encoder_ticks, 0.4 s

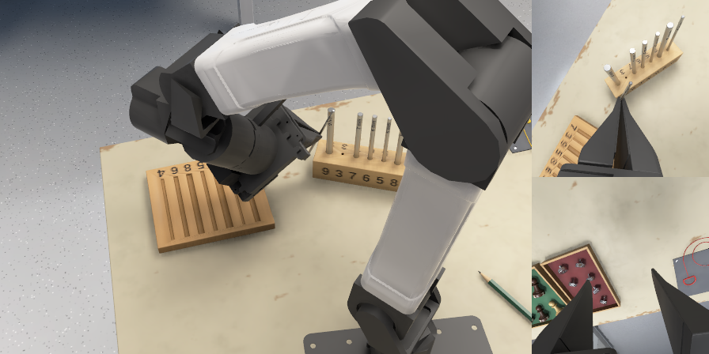R joints 1 2 99 77 92 3, 304 -297 135, 3 -3 -100, 3 100 -3, 75. L joints -49 -7 130 58 50 62, 298 358 105, 47 -45 -76, -86 -44 -27, 2. Camera -243 449 648, 66 -4 -75, -10 -99 -4
2064,2068,3179,2924,3091,2081,75,1495,1971,3529,2712,2611,2757,2

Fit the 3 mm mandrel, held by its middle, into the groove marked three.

2064,2068,3179,2924,3091,2081,75,1501,1997,3459,2677,2712,2463,0
